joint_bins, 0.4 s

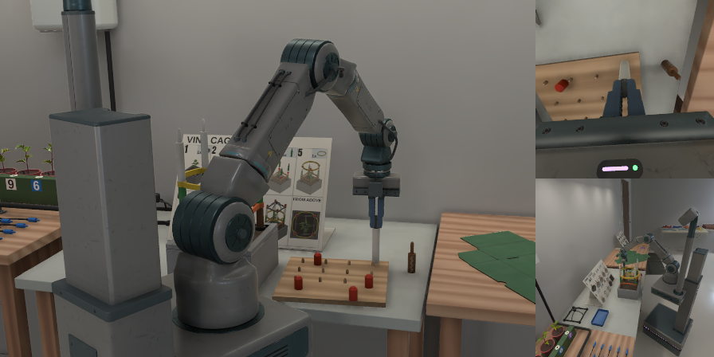R joints -5 43 4 84 -4 53 -21, 644 79 859, 0 0 -100, 51 -86 0, 6. Torso joints 461. Base. Camera -651 -845 1367, 69 69 -24, 70 -71 -3

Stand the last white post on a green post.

117 98 130 136 129 150 140 0 128 128 128 128
